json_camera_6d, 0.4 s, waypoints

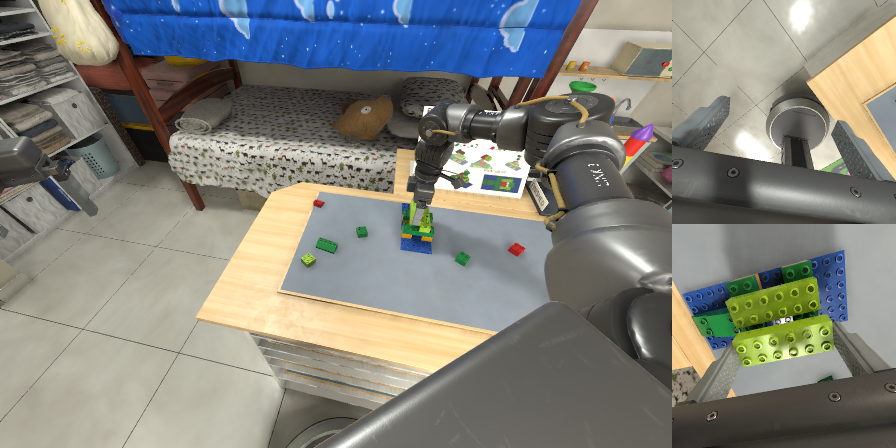R 251 -44 806, 0 69 72, -21 70 -68, 94. L -469 -9 413, 0 70 72, 90 -31 30, 110. Base. Head -26 46. Camera 650, 0 -70 -72
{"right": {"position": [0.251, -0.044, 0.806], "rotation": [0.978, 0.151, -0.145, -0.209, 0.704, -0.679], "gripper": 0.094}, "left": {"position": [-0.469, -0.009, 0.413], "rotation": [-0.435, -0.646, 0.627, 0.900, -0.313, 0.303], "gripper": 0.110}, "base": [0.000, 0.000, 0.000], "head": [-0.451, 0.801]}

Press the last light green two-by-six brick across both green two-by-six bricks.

{"right": {"position": [0.252, -0.044, 0.809], "rotation": [0.978, 0.151, -0.145, -0.209, 0.704, -0.679], "gripper": 0.083}, "left": {"position": [-0.468, -0.009, 0.413], "rotation": [-0.435, -0.646, 0.627, 0.900, -0.313, 0.302], "gripper": 0.110}, "base": [0.000, 0.000, -0.001], "head": [-0.447, 0.800]}
